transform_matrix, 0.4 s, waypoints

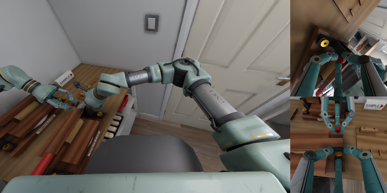R 395 293 144, 12 71 -70, 79 -49 -36, 32, tips 0 -24 147, 21 12 147, -20 12 146. L 411 403 122, -11 -67 -73, 83 -47 31, 14, tips 0 17 146, 9 -5 144, -15 -10 146. Base. Camera 103 2 556, 64 -1 -77, -1 -100 0
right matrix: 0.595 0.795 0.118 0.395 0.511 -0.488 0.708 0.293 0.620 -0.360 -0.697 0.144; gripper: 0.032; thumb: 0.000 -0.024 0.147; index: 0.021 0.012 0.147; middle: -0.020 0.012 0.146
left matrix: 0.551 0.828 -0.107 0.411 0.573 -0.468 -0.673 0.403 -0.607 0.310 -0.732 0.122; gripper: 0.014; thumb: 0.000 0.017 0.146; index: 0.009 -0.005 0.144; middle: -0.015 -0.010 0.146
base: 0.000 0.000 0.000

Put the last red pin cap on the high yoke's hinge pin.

right matrix: 0.594 0.796 0.118 0.395 0.511 -0.487 0.708 0.297 0.621 -0.361 -0.696 0.144; thumb: 0.000 -0.025 0.147; middle: -0.021 0.012 0.147
left matrix: 0.551 0.828 -0.107 0.411 0.572 -0.468 -0.673 0.403 -0.608 0.310 -0.731 0.122; gripper: 0.000; thumb: 0.000 0.012 0.144; middle: -0.010 -0.003 0.143
